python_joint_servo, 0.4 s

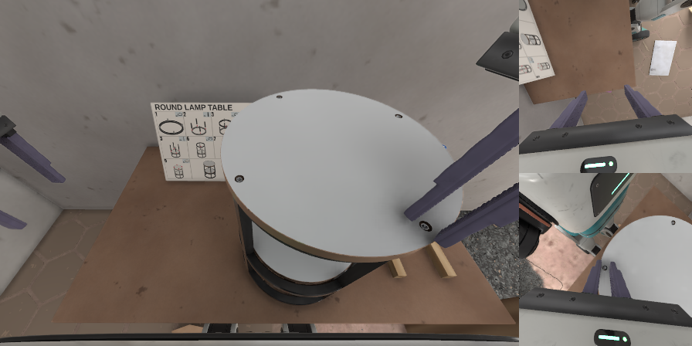R joints 124 62 -79 128 142 -97 -44, 235 -174 1066, -14 27 -95, 86 52 2, 20. L joints 90 86 -73 116 97 -105 -62, 348 420 931, 0 0 -100, -100 4 0, 90. Torso joints 279. Base. Head 0 50. Camera 147 0 1243, 64 0 -77, 0 -100 0
right.servo_j([2.164, 1.082, -1.385, 2.227, 2.471, -1.694, -0.765])
right.gripper.move(0.020)
left.servo_j([1.566, 1.504, -1.271, 2.019, 1.701, -1.841, -1.082])
left.gripper.move(0.090)
torso.move(0.279)
base.move(0.000, 0.000, 0.000)
head.move(-0.001, 0.872)

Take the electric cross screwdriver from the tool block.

right.servo_j([2.219, 1.082, -1.379, 2.139, 2.475, -1.770, -0.718])
right.gripper.move(0.060)
left.servo_j([1.567, 1.504, -1.270, 2.020, 1.702, -1.843, -1.081])
